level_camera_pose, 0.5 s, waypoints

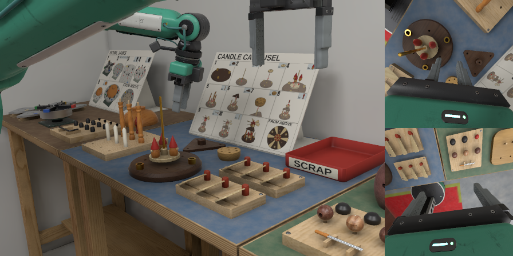R 144 59 638, 0 100 0, 62 0 -78, 110. L -46 208 1076, -22 97 9, 37 0 93, 34. Base. Camera 362, -1 24 97, 100 6 0
R536515410500600500562500422110 L489552519478597509537500593034 B500500500

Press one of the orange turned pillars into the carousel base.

L469546545493600502536500593034
